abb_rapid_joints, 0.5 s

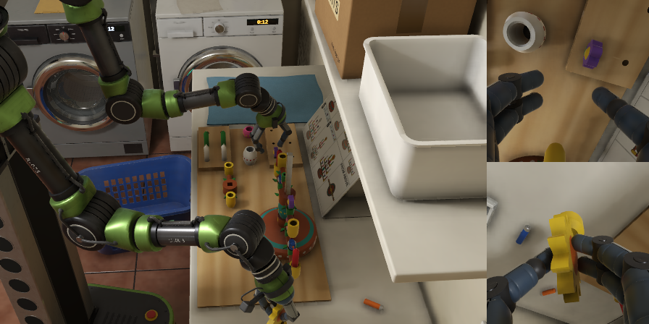R joints 7 19 89 -12 -68 -148, 653 -297 172, 9 13 -99, -82 58 0, 11, tips 0 -15 146, 12 11 146, -12 14 145. L joints 11 4 97 -13 -62 -164, 549 340 105, 0 5 -100, 90 43 2, 44, tips 0 31 145, 12 -30 147, -12 -31 147. Torso joints 785. Base. Camera 707 -1022 1233, -13 74 -66, 99 17 0
T_ROB_R: MoveAbsJ [7.5,19.0,88.8,-11.9,-68.3,-148.5], vmax, fine, tool0;
T_ROB_R: g_MoveTo 11.0;
T_ROB_R: Set_thumb [0.0,-15.3,145.6];
T_ROB_R: Set_index [11.5,11.2,146.2];
T_ROB_R: Set_middle [-11.5,14.2,145.5];
T_ROB_L: MoveAbsJ [10.9,4.3,97.2,-13.1,-61.9,-164.4], vmax, fine, tool0;
T_ROB_L: g_MoveTo 44.4;
T_ROB_L: Set_thumb [0.0,31.2,145.2];
T_ROB_L: Set_index [11.5,-30.1,146.6];
T_ROB_L: Set_middle [-11.5,-30.5,146.5];
Set_torso [785.0];
Set_base [0.0,0.0,0.0];

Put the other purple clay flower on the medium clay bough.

T_ROB_R: MoveAbsJ [7.5,18.9,89.0,-11.9,-68.4,-148.5], vmax, fine, tool0;
T_ROB_R: g_MoveTo 0.0;
T_ROB_R: Set_thumb [0.0,4.7,136.5];
T_ROB_R: Set_index [11.5,-4.1,139.1];
T_ROB_R: Set_middle [-11.5,-4.2,137.3];
T_ROB_L: MoveAbsJ [16.4,8.1,89.7,-8.6,-58.3,-167.2], vmax, fine, tool0;
T_ROB_L: Set_thumb [0.0,31.2,145.1];
T_ROB_L: Set_index [11.5,-30.2,146.5];
T_ROB_L: Set_middle [-11.5,-30.6,146.5];
Set_base [0.0,0.1,0.0];
